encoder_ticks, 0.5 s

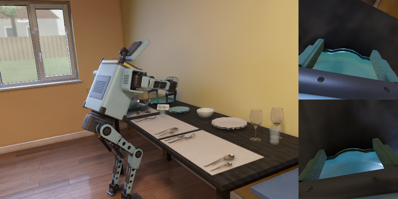R joints 105 12 -79 65 -103 85 144, 613 -50 39, 1 12 -99, -100 6 -1, 90. L joints 129 29 -124 67 -64 63 115, 633 245 39, 0 -11 -99, 100 -6 0, 90. Torso joints 361. Base. Camera -987 -1770 566, 60 77 -21, 78 -62 -7
3244,2190,1153,2786,876,3013,3689,90,3514,2377,636,2805,1324,2768,3353,90,361,0,0,2048

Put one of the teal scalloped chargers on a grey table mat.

3244,2167,1155,2765,878,3005,3677,90,3510,2367,646,2807,1329,2765,3353,90,361,0,0,2048
